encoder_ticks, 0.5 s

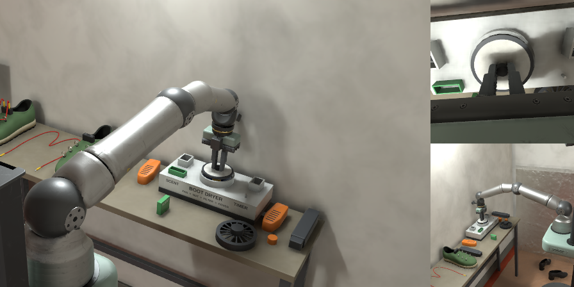R joints 9 71 17 44 -18 68 4, 753 -37 120, 0 0 -100, 0 -100 0, 16. Torso joints 566. Base. Camera -631 -595 975, 82 34 -46, 43 -90 10
2152,2852,2244,2545,1847,2818,2093,16,566,0,0,2048

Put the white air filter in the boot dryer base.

2151,2862,2241,2548,1847,2805,2094,0,566,0,0,2048
